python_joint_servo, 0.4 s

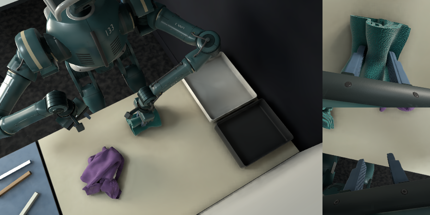R joints 67 57 -57 139 -87 103 55, 298 -186 918, 0 9 -100, 41 -91 -8, 41. L joints 93 29 -114 117 83 -55 -3, 353 35 785, 0 -23 -97, -100 4 0, 42. Torso joints 316. Base. Camera 747 -44 1807, -36 17 -92, 47 88 -2
right.servo_j([1.176, 0.996, -0.997, 2.423, -1.513, 1.797, 0.956])
right.gripper.move(0.041)
left.servo_j([1.627, 0.498, -1.991, 2.041, 1.442, -0.967, -0.057])
left.gripper.move(0.042)
torso.move(0.316)
base.move(0.000, 0.000, 0.000)

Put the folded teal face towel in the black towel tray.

right.servo_j([1.177, 0.995, -0.997, 2.421, -1.512, 1.798, 0.955])
left.servo_j([1.622, 0.494, -1.999, 2.039, 1.423, -0.965, -0.048])
left.gripper.move(0.027)
